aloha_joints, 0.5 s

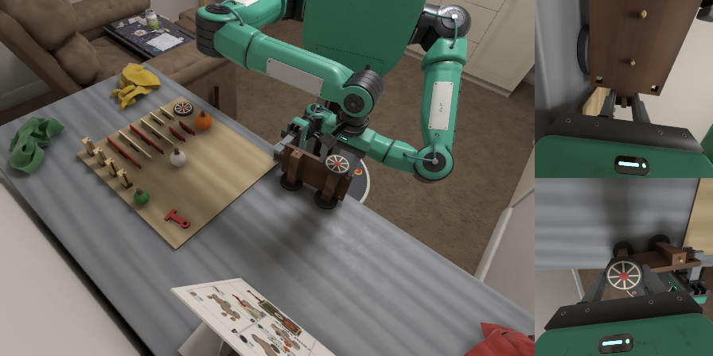R joints 97 9 -91 86 -83 90 -91, 570 68 155, 0 1 -100, -21 -98 -1, 67. L joints 55 13 -100 115 -38 -89 0, 517 -96 67, 96 -27 0, 0 -1 100, 28. Torso joints 551. Camera 1125 46 724, -61 -17 -78, -34 94 6
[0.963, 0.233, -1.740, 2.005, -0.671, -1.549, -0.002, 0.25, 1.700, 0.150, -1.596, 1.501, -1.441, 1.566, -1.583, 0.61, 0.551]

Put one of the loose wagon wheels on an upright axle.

[0.965, 0.232, -1.741, 2.005, -0.670, -1.550, -0.009, 0.00, 1.684, 0.146, -1.607, 1.503, -1.457, 1.551, -1.578, 0.52, 0.552]
